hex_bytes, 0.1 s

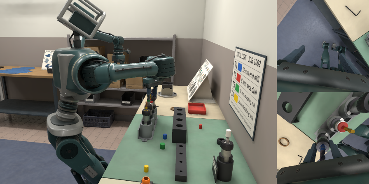R 79 379 1215, 0 100 0, -70 0 -71, 40. L -133 282 1506, 0 100 0, 43 0 -90, 110. Base. Camera 512, 0 27 96, 100 0 0

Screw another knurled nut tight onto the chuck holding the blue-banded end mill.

800800800800800800B7E800800800800800800000800800800
